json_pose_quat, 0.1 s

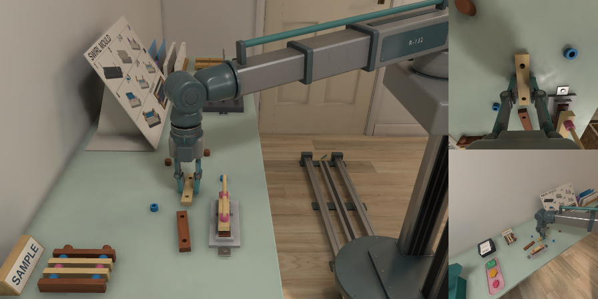R 726 333 19, 0 0 -100, -100 4 0, 21. Camera 649 1088 554, 0 -86 -50, -100 0 1
{"arm": {"position": [0.726, 0.333, 0.019], "rotation": [0.001, 0.694, -0.720, 0.000], "gripper": 0.021}}

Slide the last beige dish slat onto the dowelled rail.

{"arm": {"position": [0.719, 0.343, 0.057], "rotation": [0.001, 0.696, -0.718, 0.000], "gripper": 0.000}}
